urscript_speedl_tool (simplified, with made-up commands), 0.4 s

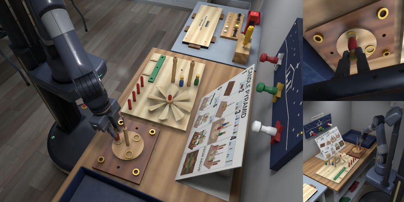R -134 665 407, 23 97 -11, 40 1 92, 17. Base. Camera 774, 0 77 64, 100 0 0

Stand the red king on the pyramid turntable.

speedl(in_tool([0.005, 0.001, 0.022, 0.01, -0.03, 0.02]), a=5)
rq_move(233)
set_base([0.000, 0.000, 0.000])
